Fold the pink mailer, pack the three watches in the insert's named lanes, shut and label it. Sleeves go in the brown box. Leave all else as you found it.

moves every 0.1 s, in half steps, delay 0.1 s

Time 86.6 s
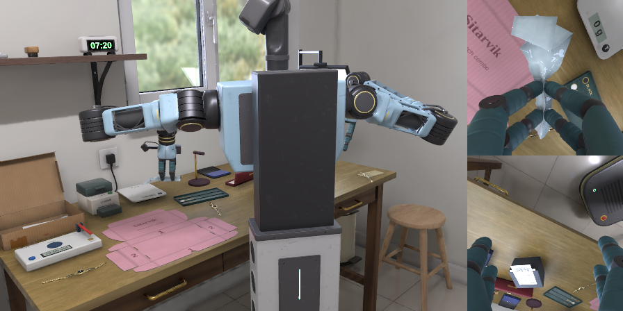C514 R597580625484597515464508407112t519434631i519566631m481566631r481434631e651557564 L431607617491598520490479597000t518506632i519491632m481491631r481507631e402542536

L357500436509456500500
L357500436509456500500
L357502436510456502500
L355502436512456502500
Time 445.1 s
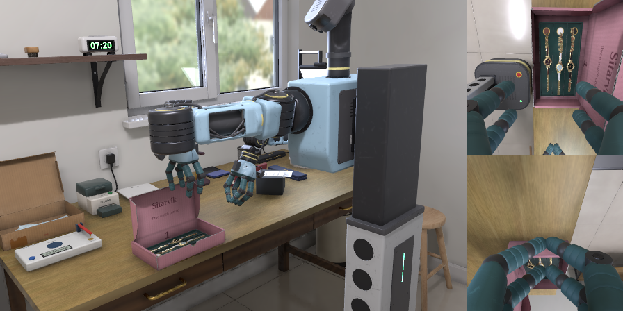C514 R498618579465588469567501426000t518495630i519508630m481507630r481493630e584573634 L464592539500600500432500574066t518541631i519459631m481459631r481541631e470536463

Rt500479506i500521505m500522505r500478505
Rt500439502i500559502m500558502r500442502
Rt500424488i500572491m500575489r500427491
Rt500435477i500562482m500568478r500437483
Ri500538480r500461482
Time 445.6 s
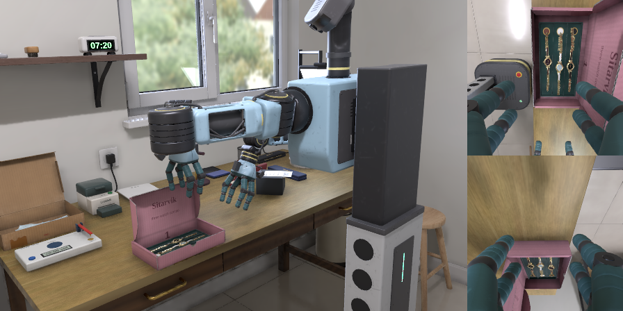C514 R498618579465588469567501426094t518442635i519553637m481552636r481449636e584573634 L464592539500600500432500574066t518541631i519459631m481459631r481541631e470536463

Rt500484487m500521484r500477484
Ri500513489r500487489
hold
R496504496498500502500t501505504i500499500m500496503r500502501 L496490506
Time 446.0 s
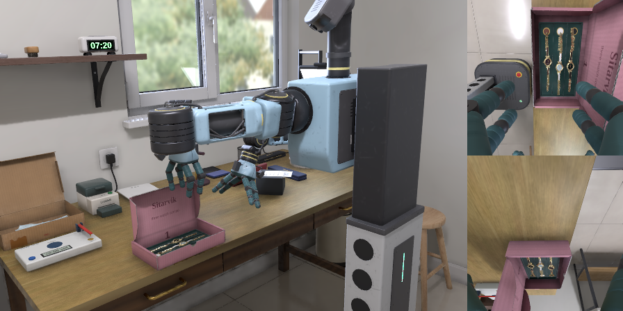C514 R498618579465588469567501426112t518405613i519591616m481594613r481407615e584573634 L464592539500600500432500574066t518541631i519459631m481459631r481541631e470536463

R483512489496500506500 L483476519
R467520482493500508500m500495504r500505503 L465468538
R456528475493500510500t500503502m500496503 L448468554502500502500
R448534470491500509500t500499499i500502499m500500501r500499499e482512477 L437484566e463476567
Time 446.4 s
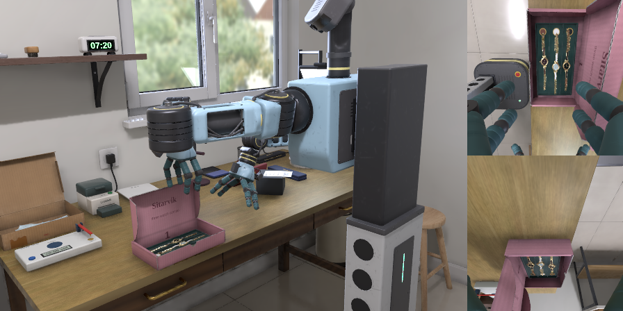C514 R496619578463587467567501426112t519410617i519589617m481590616r481410617e583574633 L461590542500600500432500574066t518541631i519459631m481459631r481541631e468535466

R448540468491500509500t500502501i500497502m500495503r500503502e469520462 L435506569
R450544468493500510500i500498501m500498501r500502501 L445536560
R456550469495500508500i500499500r500505503 L465564540
R462554469496500506500t500505504i500494504m500494504r500511507 L482582521
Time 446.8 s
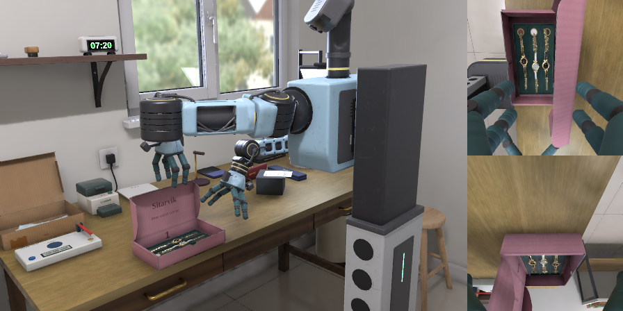C514 R487625573460584463568500426112t519412618i519588618m481587619r481412618e578577627 L451590552500600500432500574066t518541631i519459631m481459631r481541631e462532476

R470554472t500501501i500500499m500500501r500502502 L495586508502498504500
R476548476t500499499i500499500m500501499r500497498 L502570502
R481538481i500502498 L504544498502500502500
R489526487
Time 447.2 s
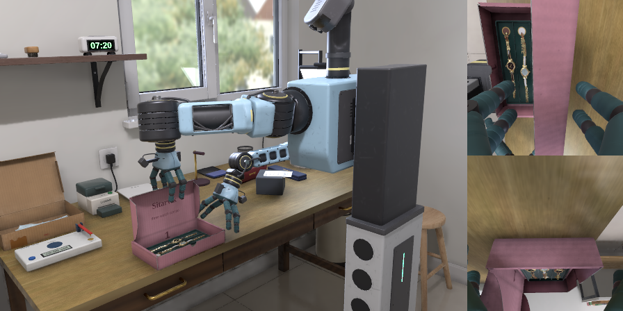C514 R480635568458582461568500427112t519414619i519586619m481586620r481416620e573580619 L448604555499600501432499573066t518541631i519459631m481459631r481541631e460534481

L502504498502500500500
hold
hold
hold
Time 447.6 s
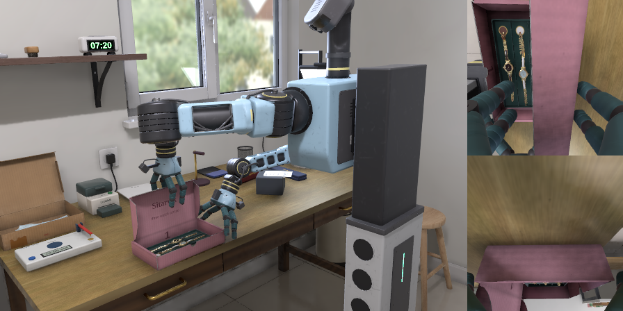C514 R479637567458582461568500427112t519413618i519587618m481587619r481413618e572580617 L448605555499600501432498573066t518541631i519459631m481459631r481541631e460534480

Rt500513508i500487508m500488507r500512508
Rr500513508
Rt500511507m500489507
Rt500506504i500493504m500504497r500496497
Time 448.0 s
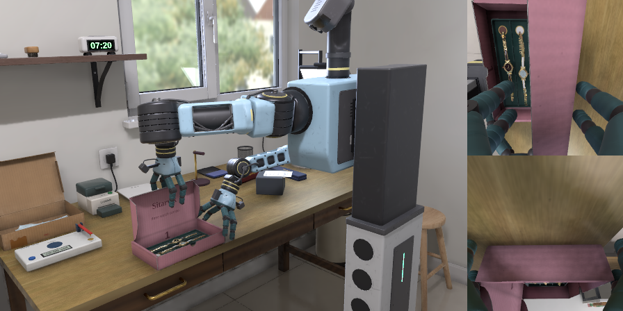C514 R479637567458582461568500426112t519425625i519576625m481580623r481420623e572580617 L448605555499600502432498573066t518541631i519459631m481459631r481541631e460534480

R502500498t500505503i500495503
Rt500501501i500499501m500495503r500505503
Rt500503501i500495502m500488507r500513507
Rt500507502i500489504m500482509r500519509
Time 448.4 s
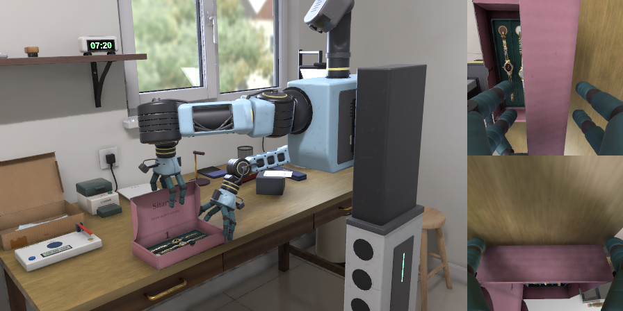C514 R479638566458582461568500426112t519428628i519573627m481581622r481418622e572580617 L448605555499600502432498573066t518541631i519459631m481459631r481541631e460534480

Ri500488504m500484507r500517508
Rt500506502m500484507r500516507
Rt500496499i500506498m500492505r500508505
R502502500i500508498m500491506r500510506
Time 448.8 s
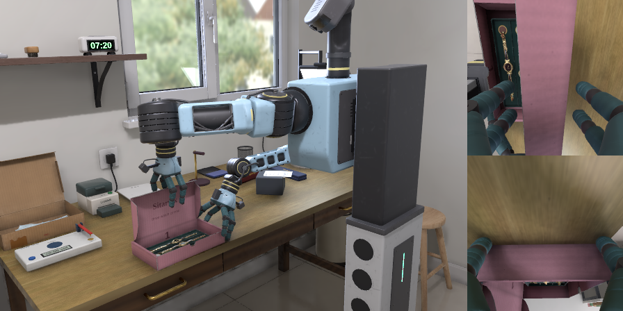C514 R479637567458582461568500426112t519434630i519563630m481578624r481422624e572580617 L448605555499600502432498573066t518541631i519459631m481459631r481541631e460534480

Rt500494498i500509497m500489506r500512507
Rt500498500i500504499m500487507r500514508
Ri500501500m500485507r500516508
Rm500484508r500517508
Rm500482508r500519509
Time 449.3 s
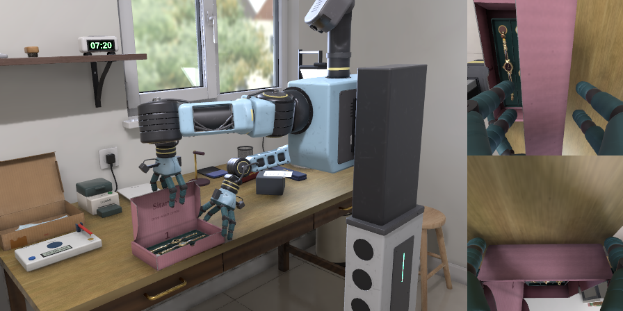C514 R479637567457582461568500426112t519429629i519571629m481578625r481421625e572580617 L448605555499600502432498573066t518541631i519459631m481459631r481541631e460534480

Rm500481509r500521509
Rm500479509r500522510
Rm500477510r500524510
Rm500476510r500525510
Rm500474510r500527510
Rm500473510r500528510
Rm500471510r500530510
Rm500469510r500531510 L504500498
Rm500468511r500532510 L515502485504500504500
Rm500467511r500534510 L530502470508500507500
Rm500465511r500535510 L541504459511500511500
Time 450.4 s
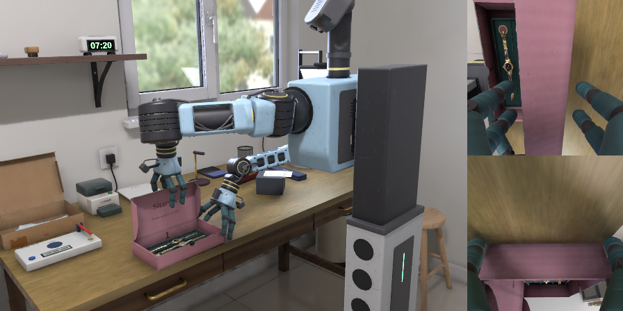C514 R479637567457581461568500426112t519429629i519571629m481578625r481423625e572580617 L449605555498600502432497573066t518541631i519459631m481459631r481541631e461535479

Rm500464511r500536510 L546506453511500511500
Rm500462511r500537511 L546516453513500513500
Rm500461511r500539511 L546524453515500513500
R502504498502500500500m500459511r500540511 L548532453517500515500
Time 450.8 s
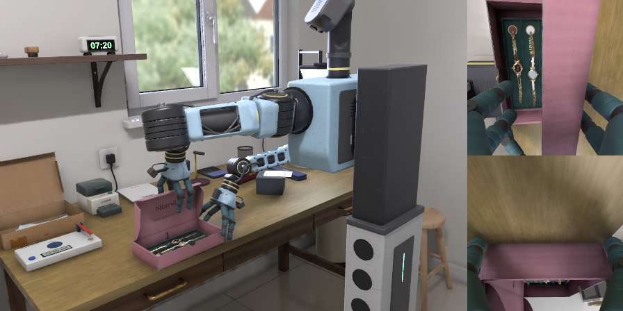C514 R479637567457581461568500426112t519429629i519571629m481577625r481424626e572580617 L455607548492599508432488573066t518542631i519459631m481459631r481542631e466536468

Rm500458511r500541511 L548536453515500513500
Rm500456511r500542511 L539544463500500500500
Rm500455510r500544510 L528548472485500485500
Rm500454510r500545510 L513540489476500476500
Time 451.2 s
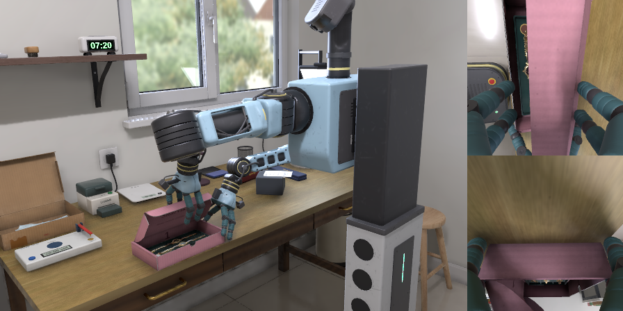C514 R479637567457582461568500426112t519429629i519571629m481577625r481424626e572580617 L462613540485598516433478571067t518542631i519459631m481459631r481542631e473538458

R502506500m500454510r500546510 L500526502472500474500r500499500
Rm500453510r500548510 L491514511472500474500
Rm500452510 L487506517472500474500
Rm500451510r500549510 L485504519472500474500r500499500e454490583
